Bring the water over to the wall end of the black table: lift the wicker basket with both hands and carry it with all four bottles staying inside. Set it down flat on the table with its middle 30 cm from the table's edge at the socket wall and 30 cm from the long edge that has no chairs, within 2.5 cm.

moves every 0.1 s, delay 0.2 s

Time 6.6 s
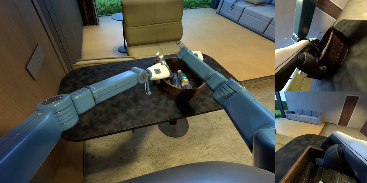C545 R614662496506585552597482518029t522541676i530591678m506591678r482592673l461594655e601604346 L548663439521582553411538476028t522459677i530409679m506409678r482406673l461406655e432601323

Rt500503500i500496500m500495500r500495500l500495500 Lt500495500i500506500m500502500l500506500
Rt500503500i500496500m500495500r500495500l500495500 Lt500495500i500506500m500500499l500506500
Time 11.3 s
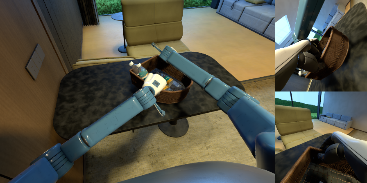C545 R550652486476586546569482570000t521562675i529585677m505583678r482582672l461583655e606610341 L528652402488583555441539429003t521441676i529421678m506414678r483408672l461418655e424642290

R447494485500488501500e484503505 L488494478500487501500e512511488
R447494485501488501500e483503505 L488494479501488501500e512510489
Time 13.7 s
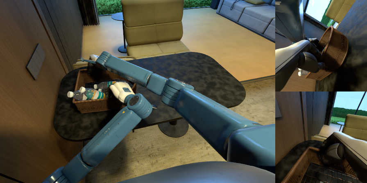C545 R413653451448586505482484597000t521562675i529584677m505582677r482582672l461583655e542604351 L469653385449583521525538411003t521441676i529421678m506414678r483408672l461418655e430654275

R472504493501497500500e460489493 L485505501500496502500e493500500
R480507495e467487495 L490507501e495501499
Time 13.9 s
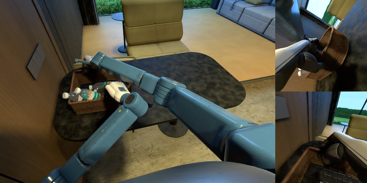C545 R407654450448586503479484596000t521562675i529584677m505582677r482582672l461583655e534602349 L465654386448583520527538411003t521441676i529421678m506414678r483408672l461418655e428653274

R487508496501500501500e474488496 L496508500501499501500e496501498
R496508498e481493497 L501508498
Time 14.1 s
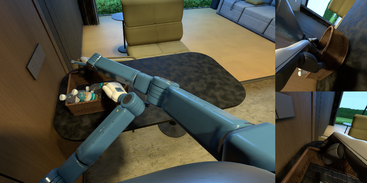C545 R401658449449586502477484596000t521562675i529584677m505582677r482582672l461583655e528599348 L461658386447583518529537412003t521441676i529421678m506414678r483408672l461418655e426654273

R501506498e486496497 L504507497
R503505498501501500500e489497497 L506505497
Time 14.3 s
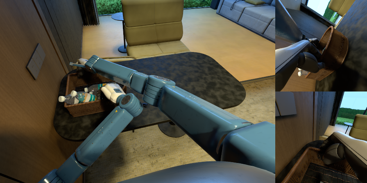C545 R400661449448585502476484596000t521562675i529584677m505582677r482582672l461583655e526598348 L460661387447583518530538412003t521441676i529421678m506414678r483408672l461418655e426654272

R502502497e488496498 L506502497
R502501497e488495499 L506500497
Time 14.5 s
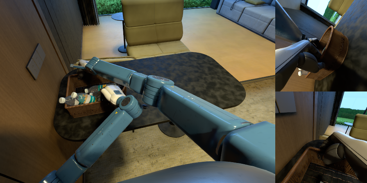C545 R400662449448585502476483596000t521562675i529584677m505582677r482582672l461583655e525598348 L460663387447583518530538412003t521441676i529421678m506414678r483408672l461418655e425655271

R502500497e488495499 L505500497
Re489498498
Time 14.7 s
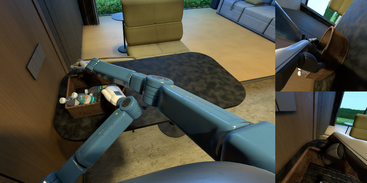C545 R400663450448585502476483596000t521562675i529584677m505582677r482582672l461583655e525598348 L460663387447583518530538412002t521441676i529421678m506414678r483408672l461418655e425655271

hold
hold
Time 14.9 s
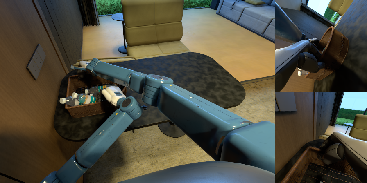C545 R400663450448585503476483596000t521562675i529584677m505582677r482582672l461583655e524597349 L460664387447583518530538413002t521441676i529420678m506414678r483407672l461418655e425655272

R501501498t503516494i500493498m501495498r501498499l500499500e490496498 L504505498t503482493i500511496m500504498r500502500
R501500498t500503499i500499500m500499500r500499500l500499500e491494500 L504507498t500497499i500502500m500501500r500501500
